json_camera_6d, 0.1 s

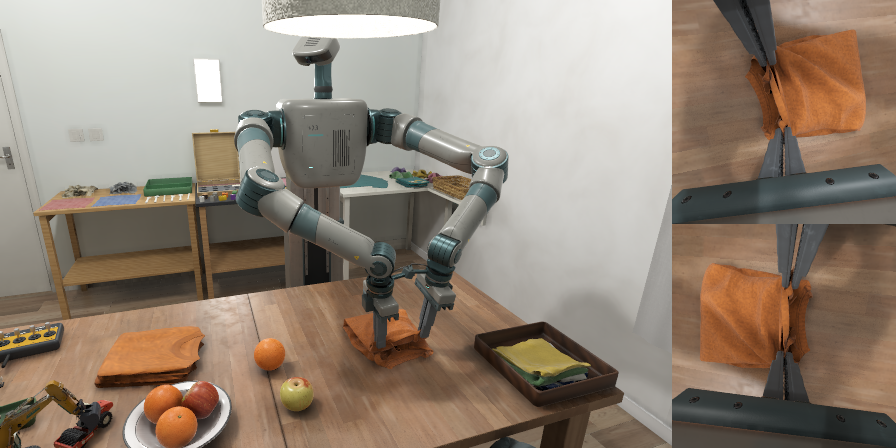R 119 318 1114, 5 89 45, 29 42 -86, 4. L 247 303 1159, -12 91 40, -29 -42 86, 4. Base. Camera 712, 0 -95 -32
{"right": {"position": [0.119, 0.318, 1.114], "rotation": [0.956, -0.170, 0.240, 0.291, 0.420, -0.860], "gripper": 0.004}, "left": {"position": [0.247, 0.303, 1.159], "rotation": [-0.949, 0.011, -0.314, -0.290, -0.420, 0.860], "gripper": 0.004}, "base": [0.000, 0.000, 0.000]}

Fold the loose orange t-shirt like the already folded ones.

{"right": {"position": [0.121, 0.331, 1.112], "rotation": [0.955, -0.172, 0.241, 0.292, 0.425, -0.857], "gripper": 0.000}, "left": {"position": [0.248, 0.316, 1.158], "rotation": [-0.947, 0.014, -0.322, -0.297, -0.425, 0.855], "gripper": 0.006}, "base": [0.000, 0.000, 0.000]}
